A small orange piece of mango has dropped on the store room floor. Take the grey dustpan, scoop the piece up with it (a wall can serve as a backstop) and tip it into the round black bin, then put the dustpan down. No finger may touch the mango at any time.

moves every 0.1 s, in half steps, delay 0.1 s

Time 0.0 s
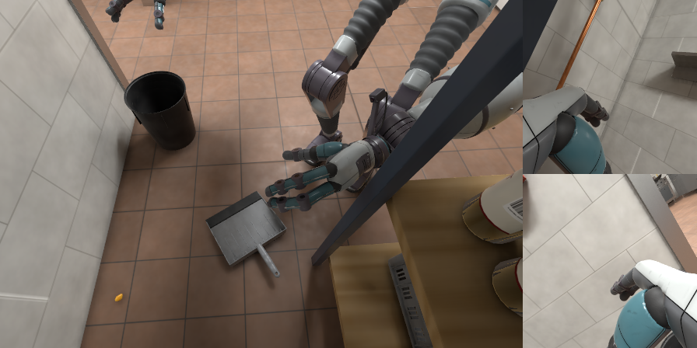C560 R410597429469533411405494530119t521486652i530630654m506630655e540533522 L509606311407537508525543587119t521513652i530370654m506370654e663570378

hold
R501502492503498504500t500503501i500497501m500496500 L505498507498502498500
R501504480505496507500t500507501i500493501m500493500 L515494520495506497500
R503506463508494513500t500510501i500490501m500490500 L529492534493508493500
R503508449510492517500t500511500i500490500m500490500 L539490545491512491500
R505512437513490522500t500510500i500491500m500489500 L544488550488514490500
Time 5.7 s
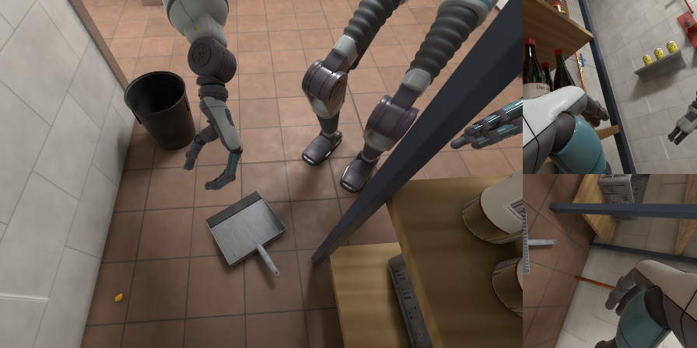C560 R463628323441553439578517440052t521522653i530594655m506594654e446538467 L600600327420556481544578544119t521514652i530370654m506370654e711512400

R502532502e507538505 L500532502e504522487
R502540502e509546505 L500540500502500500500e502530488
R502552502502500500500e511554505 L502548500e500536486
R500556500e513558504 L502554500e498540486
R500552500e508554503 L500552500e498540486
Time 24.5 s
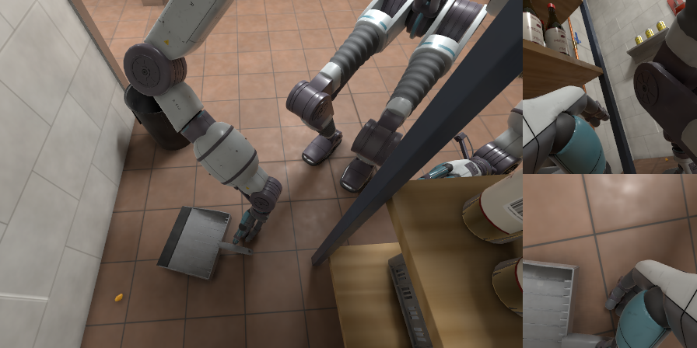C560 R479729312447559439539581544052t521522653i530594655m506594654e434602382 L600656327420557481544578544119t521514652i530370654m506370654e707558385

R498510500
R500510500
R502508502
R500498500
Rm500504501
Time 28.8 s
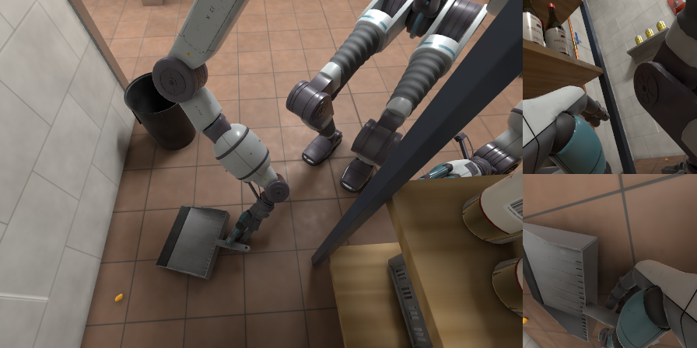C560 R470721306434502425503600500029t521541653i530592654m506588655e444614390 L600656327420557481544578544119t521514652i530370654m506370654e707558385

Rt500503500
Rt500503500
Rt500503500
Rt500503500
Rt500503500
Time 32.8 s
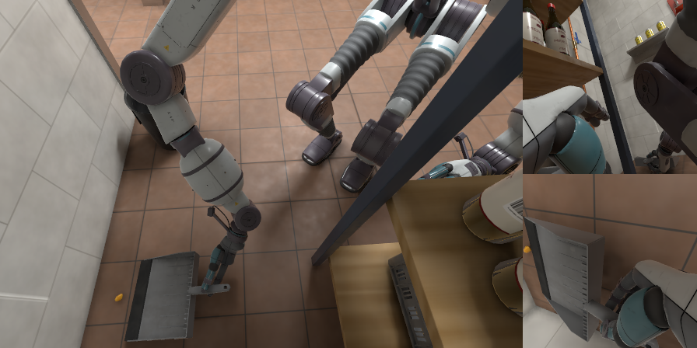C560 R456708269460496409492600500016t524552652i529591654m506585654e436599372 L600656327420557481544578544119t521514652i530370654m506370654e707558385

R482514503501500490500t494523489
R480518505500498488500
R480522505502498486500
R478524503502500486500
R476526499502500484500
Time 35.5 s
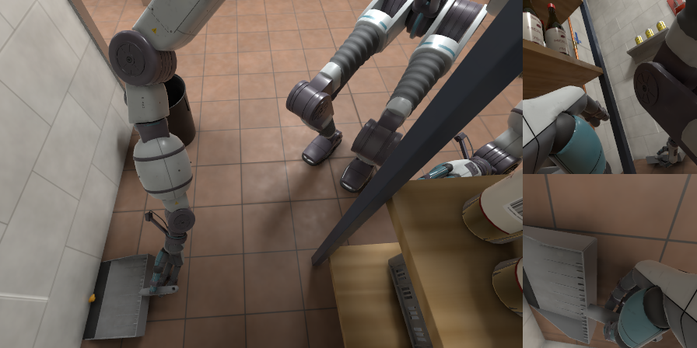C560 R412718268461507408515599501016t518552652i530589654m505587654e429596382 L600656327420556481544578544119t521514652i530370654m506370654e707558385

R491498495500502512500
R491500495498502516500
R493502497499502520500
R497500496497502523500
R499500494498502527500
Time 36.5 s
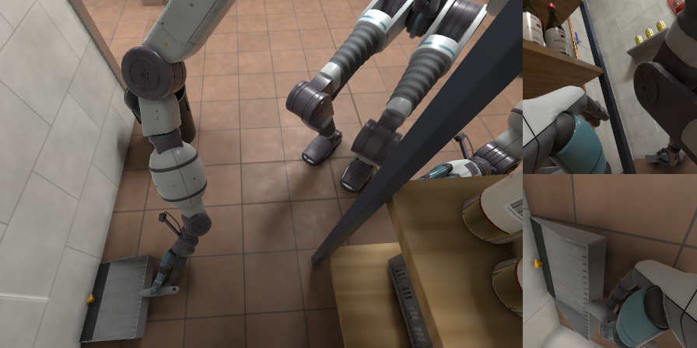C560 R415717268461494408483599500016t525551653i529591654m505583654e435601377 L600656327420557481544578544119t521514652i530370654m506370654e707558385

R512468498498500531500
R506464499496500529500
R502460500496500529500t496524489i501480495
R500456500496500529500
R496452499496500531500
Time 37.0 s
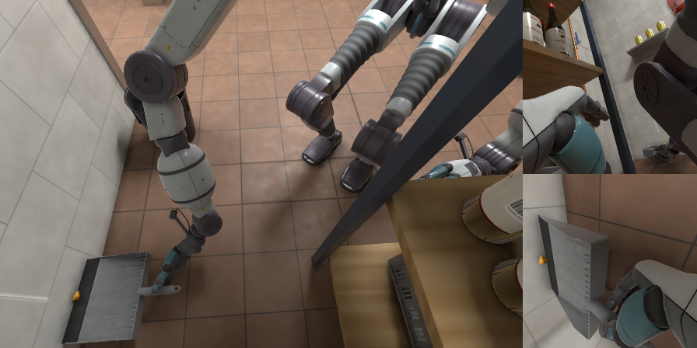C560 R418709268463483408460592499016t526551653i528591654m506583653e436601375 L600656327420557481544578544119t521514652i530370654m506370654e707558385

R492448499496500531500e495490493
R488444498497500533500t493525489m500498500e491486491
R490440497498500529500e487484496
R497440496497502525500t489525488e486484500
R516440498496502515500e482478503
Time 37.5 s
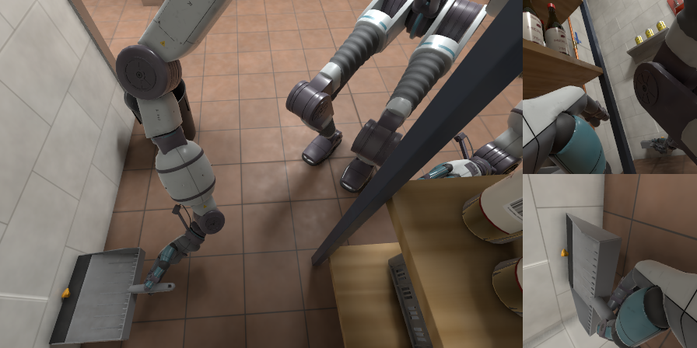C560 R418696268468475408441581499017t530549653i526593654m506580653e433597375 L600656327420557481544578544119t521514652i530370654m506370654e707558385

R536446501498500500500t486526488m500497499
R544452500499500492500t490524489m500494498
R544458500499500490500t496522490i502481496m501489496
R535466501499500492500
R526472500499498492500
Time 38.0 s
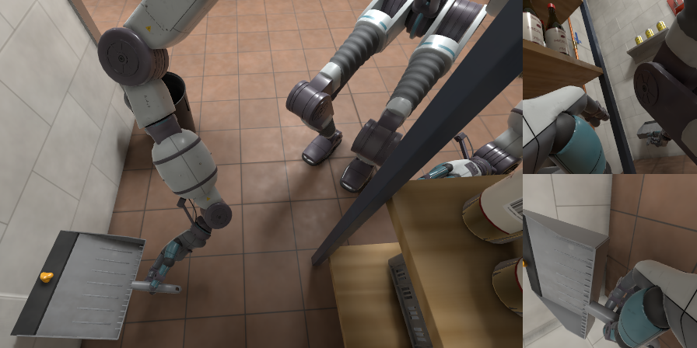C560 R425683268467476409442582499017t518551652i530590654m505586654e426590378 L600656327420556481544578544119t521514652i530370654m506370654e707558385

R514482500
R506492499t499523490i500483496
hold
hold
hold
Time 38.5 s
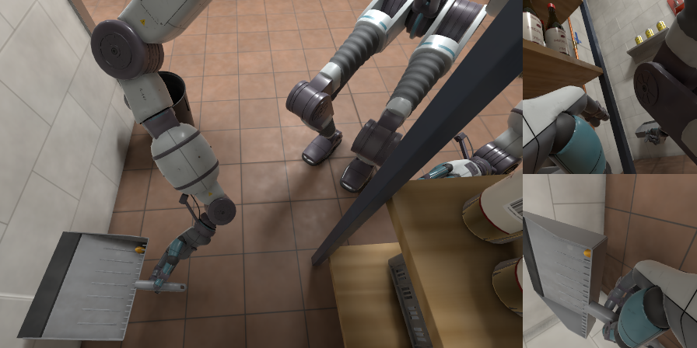C560 R429678268466477409447585499017t519551652i531590654m506585654e424588379 L600656327420557481544578544119t521514652i530370654m506370654e707558385

R500492500e504506514 L500494500e502496498
R500480498t500523490e512512543 L500482500e505484495
R500462498498500502500e521508562 L500466500e509472495
R498448500e526500567 L500452500e512460496
R500440500499500504500e525492563 L500446498498500500500e514456498
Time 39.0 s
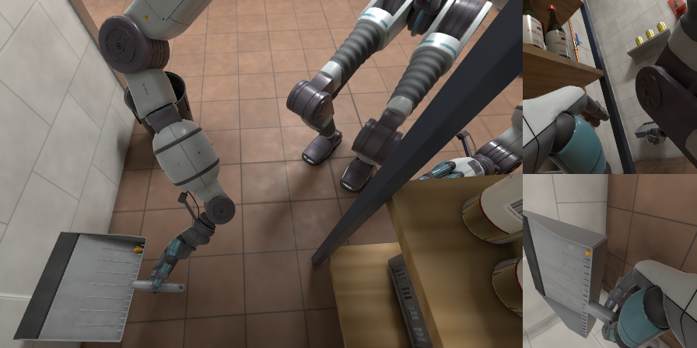C560 R429674268466477409447585498017t520550652i531590654m506585654e427590386 L600652327420556480544578544119t521514652i530370654m506370654e708554385

R498448502e525486549 L498452498e512460498
R500454502e526482539 L500456500e510462501
R500456500e527480533 L500458500e508464503
R500460500e528480528 L500460500e508466501
R500462502e530480528 L500460500e508466501
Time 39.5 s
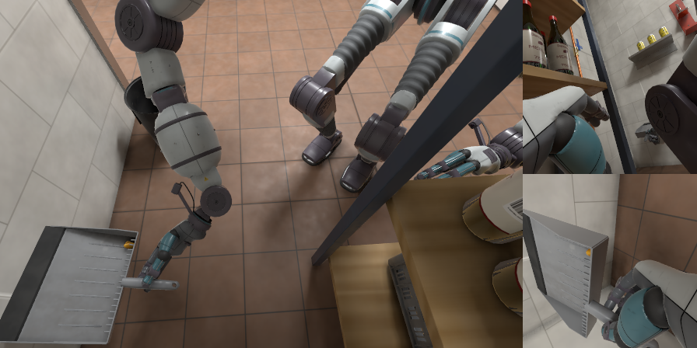C560 R429660268466476409446584498017t521550652i531590654m506585654e433586399 L600640327420556480544579543119t521514652i530370654m506370654e711543385

R502462502e533482530 L500460502e508464501
R502462502e535484529 L500460502e508464499
R502470502500500502500t500523490e540490529 L502468502502500500500e508468497
R502484502e544498528 L502480500e506478497
R503498504e536510523 Le502490498
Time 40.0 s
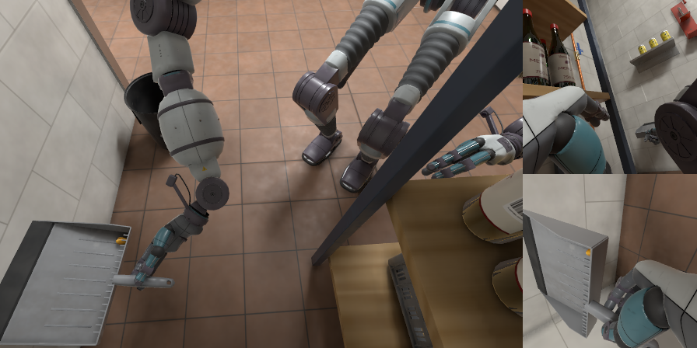C560 R429651268466476409446584498017t521550652i531590654m506585654e442581406 L600630327420556480544578544119t521514652i530370654m506370654e713534384

Re518512514 L500498500
R500502502500500502500
R500496498500500502500
hold
R501498504500502502500
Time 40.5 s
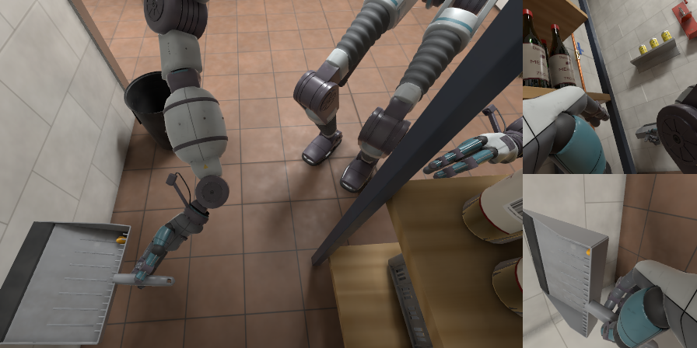C560 R429651268466477409447585498017t522550653i531590654m506584654e447583409 L600629327420557481544578544119t521514652i530370654m506370654e714533384

R500498516500506502500m500489495
R500500528500510502500
R502500540500514500500
R501500550500516500500
R503502560500520500500
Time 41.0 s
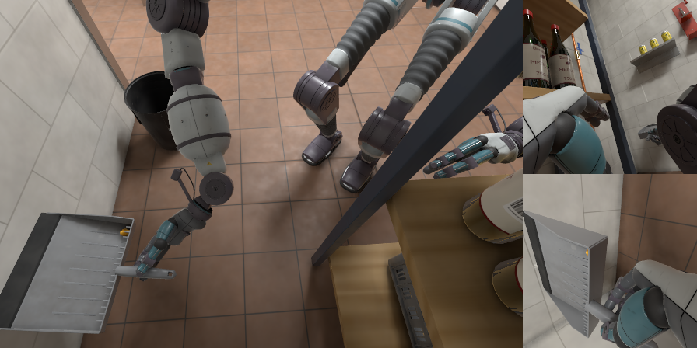C560 R430651274460477411448585502017t522550653i531590654m506583653e448584412 L600629327420556481544578544119t521514652i530370654m506370654e714533384

R502502568498524498500
R503504578498530498500
R498502587498532498500
R499504591498534498500e516512538
R493504594497534496500
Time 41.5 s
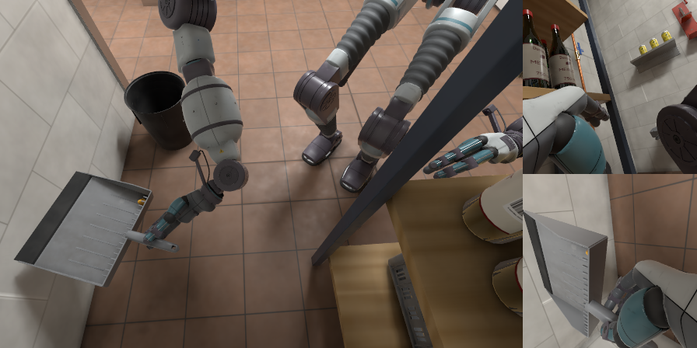C560 R429652294440479422453587513017t522549653i531590654m506583653e451587422 L600629327420556481544578544119t521514652i530370654m506370654e714533384

R493504592495534497500
R489502592496534499500
R487502593496534499500
R481502594498532498500
R481502592498530498500
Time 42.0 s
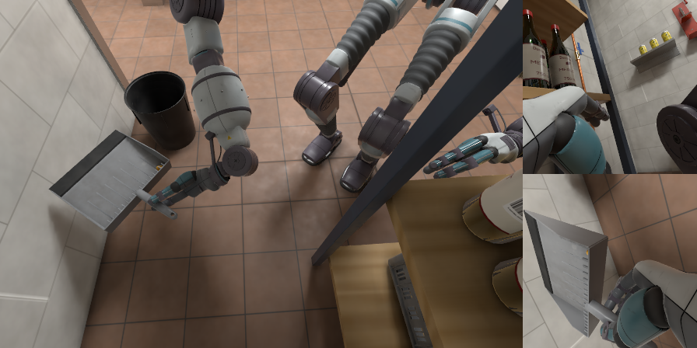C560 R426654319419481444463590523017t523549653i531590654m506583653e455589433 L600629327420556481544578544119t521514652i530370654m506370654e714533384

R479502592496530499500e503494538
R477502592496530499500
R475502591498528498500
R474502589498526498500
R475500582498524500500
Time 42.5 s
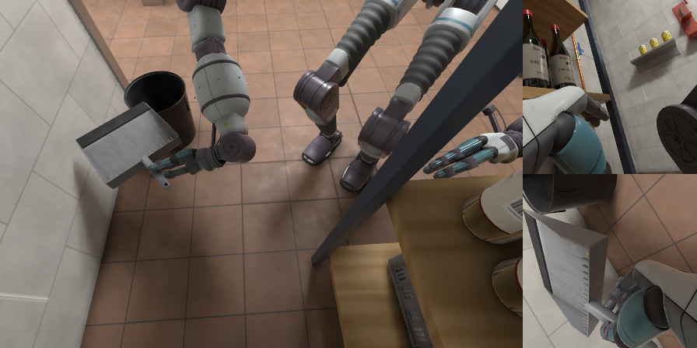C560 R420655345407483467473592529017t523549653i531590654m506583652e456587445 L600629327420556481544578544119t521514652i530370654m506370654e714533384

R476500574498522500500
R479502568500518500500
R484502557500514500500
R486500546500512502500
R489498534500510502500
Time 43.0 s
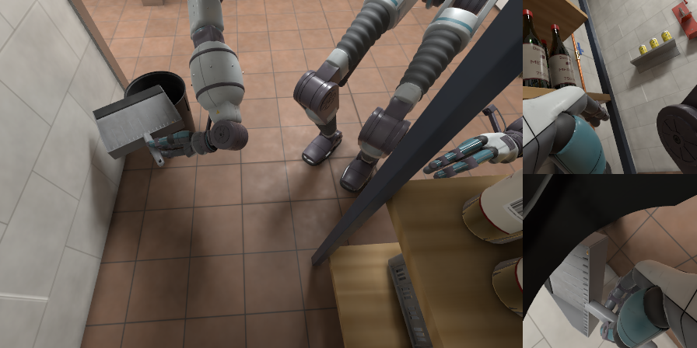C560 R415656364403485484480593531017t523549653i531590654m506583652e457584454 L600629327420556481544578544119t521514652i530370654m506370654e714533384

R492500525500508502500
R496500515502504500500
hold
hold
hold
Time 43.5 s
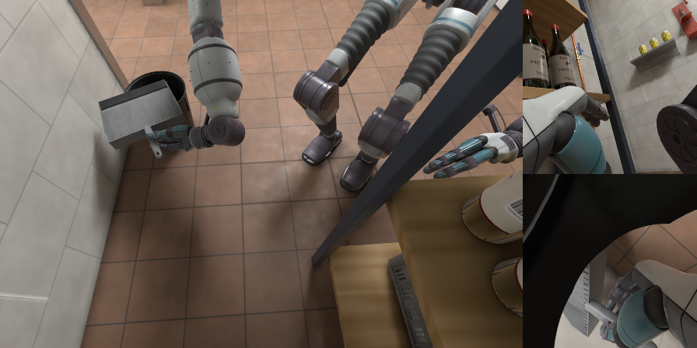C560 R413656370402485489482593531017t523549653i531590654m506583652e457583457 L600629327420556481544578544119t521514652i530370654m506370654e714533384

R500486502498500498500
R503474504493500495500e484480518
R503458510487500494500e478468529
R504450512480500491500
R501440518476502489500
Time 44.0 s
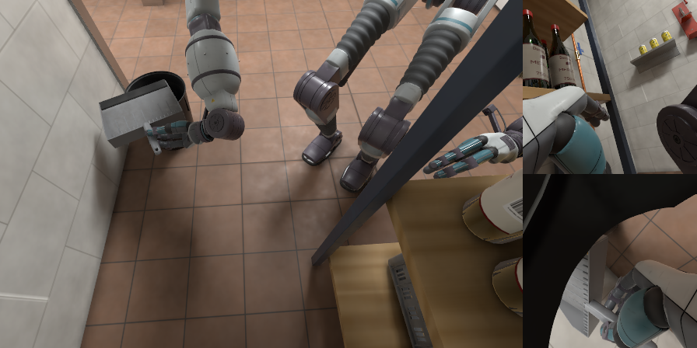C560 R414651371401488490486596525017t523549653i531590654m506583652e454580461 L600629327420556481544578544119t521514652i530370654m506370654e714533384

R499436522476502487500
R495436525476500487500
R490438526474500488500
R484442531474500488500
R481444533474500488500
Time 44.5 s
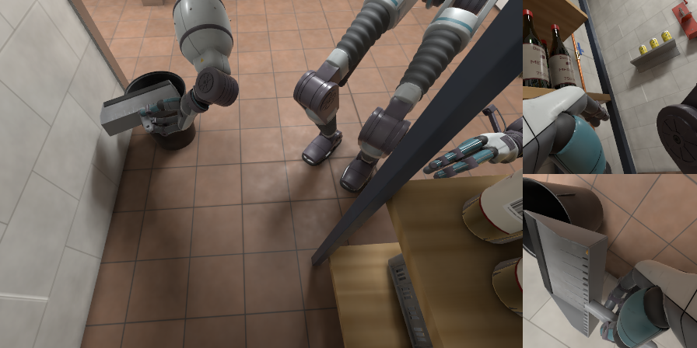C560 R413636377400498493498600501017t523549653i531590654m506583652e448564475 L600629327420556481544578544119t521514652i530370654m506370654e714533384

R479446535474500488500
R477448538474500488500
R477454538476500487500
R477462536480500489500
R482470531484500490500t497524490i499483496m500491497
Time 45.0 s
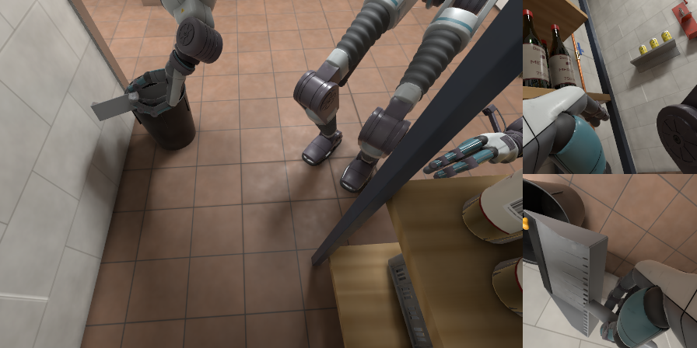C560 R408623386401509492511597476017t523549653i531590654m506583652e440538489 L600629327420556480544578544119t521514652i530370654m506370654e714533384

R485476522489500494500
R492488513493498497500
hold
hold
hold
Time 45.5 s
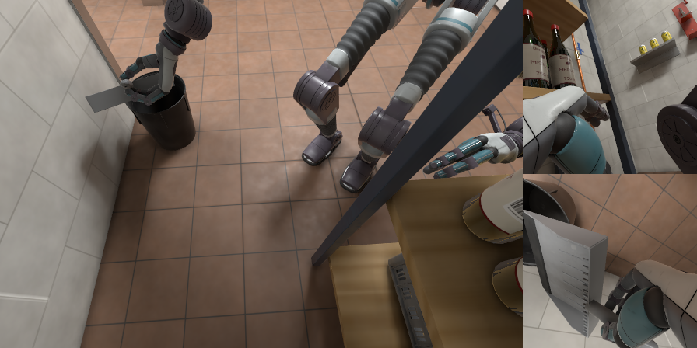C560 R406618391401514490516593467017t522549653i530590654m506583653e436522493 L600629327420556481544578544119t521514652i530370654m506370654e714533384

hold
hold
hold
hold
hold
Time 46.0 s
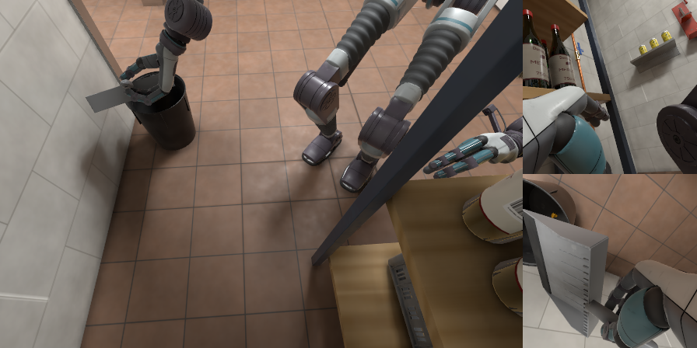C560 R406618391401514490516593467017t522549653i530590654m506583653e437523493 L600629327420556481544578544119t521514652i530370654m506370654e714533384

hold
hold
hold
hold
R504500487504502501500
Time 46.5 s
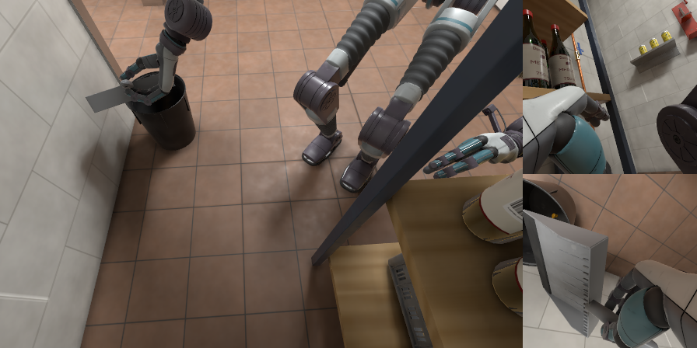C560 R406618391401514490516593467017t522549653i530590654m506583653e437523493 L600629327420556481544578544119t521514652i530370654m506370654e714533384

R510502472507506503500
R516504455509508505500
R518506445511508506500
R523508432513510508500e520620443
R529510419515510508500
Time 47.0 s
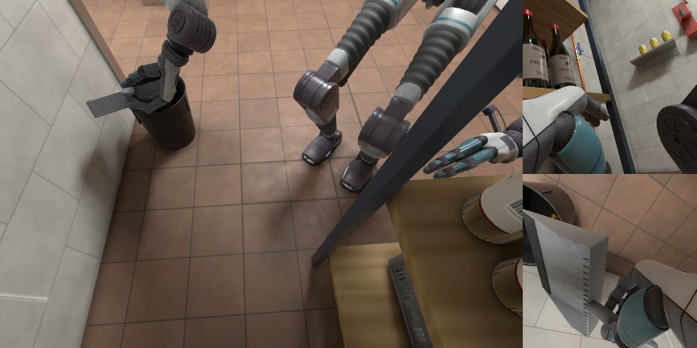C560 R408619383401512495513595471017t522549653i530590654m506583653e440538488 L600629327420556481544578544119t521514652i530370654m506370654e714533384

R535514406519510507500
R538520402522510509500
R542528401520508509500
R543540405518506510500
R543558419517502508500
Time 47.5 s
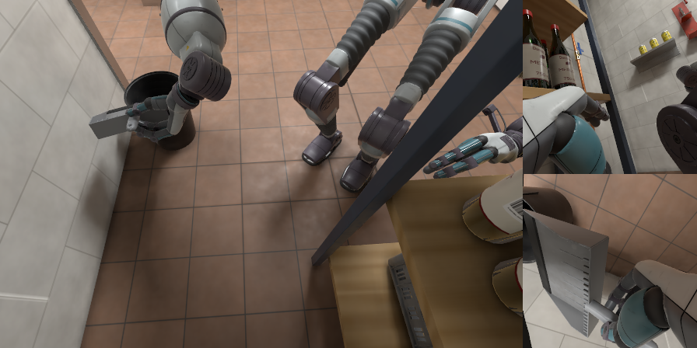C560 R416624360400506505505599486017t522549653i530590654m506583653e447572463 L600629327420557481544578544119t521514652i530370654m506370654e714533384

R541574433515498506500
R536588452511494505500e534546439
R532598467509492505500e532536453
R527604478508492503500
R526606484508492501500
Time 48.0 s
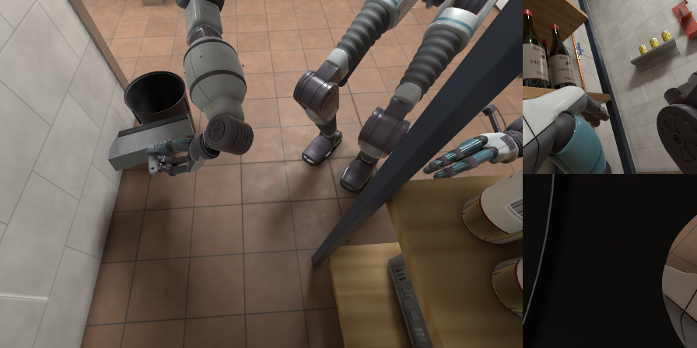C560 R426643344400499504499600497017t522549653i530590654m506583653e457588443 L600628327420557480544578544119t521514652i530370654m506370654e714533384

R523606489506492501500
R521608493506494501500
R518608495506494501500
R518608497506494501500e533524463
R516608498506494499500
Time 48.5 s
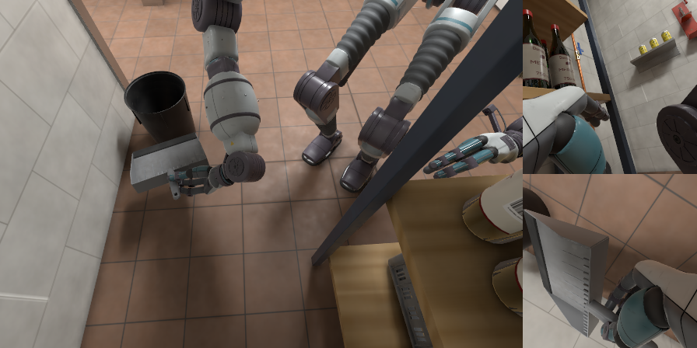C560 R431671340400497499497600502017t522549653i530590654m505583653e468597433 L600629327420557481544578544119t521514652i530370654m506370654e714533384

R516608498506496499500
R516606500506498499500
R516604500506496501500
R512594500506496499500
R512584500
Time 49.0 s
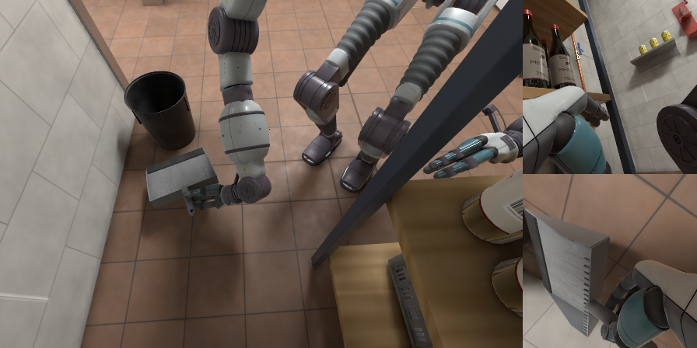C560 R435699339400494496494600506017t522549653i530590654m505583653e480604419 L600629327420557481544578544119t521514652i530370654m506370654e714533384

R508570501497498494500
R504558501491500491500
R498542502489500492500t497523490m501490496
R500530500491500493500
R500516502
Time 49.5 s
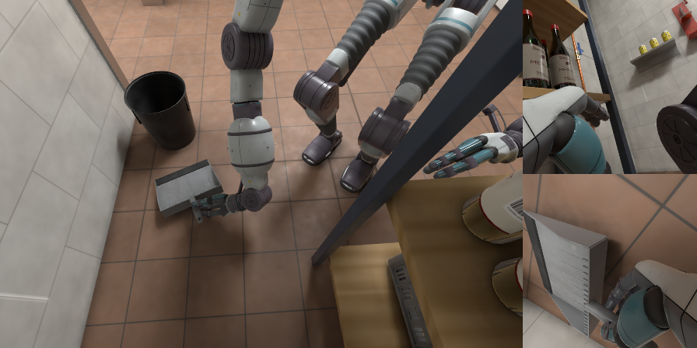C560 R437717338400497495497600501017t521549653i530590654m506583653e488607409 L600629327420557481544578544119t521514652i530370654m506370654e714533384

hold
hold
R500500500500500498500
hold
hold
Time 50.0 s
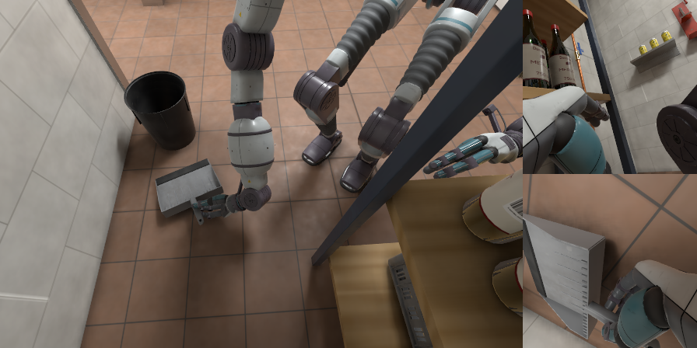C560 R437719338400499495499600498017t520550653i530589654m506584653e488607409 L600629327420556481544578544119t521514652i530370654m506370654e714533384

R500500500501500496500t500517494i500488498m500491497
R500500498501500490500t500506498i500496499m500497499
R498500498500502486500t500499500i500501500m501500500
R498502498501502482500m501500500
R496504499503502475500t500499500m500500499e470490518
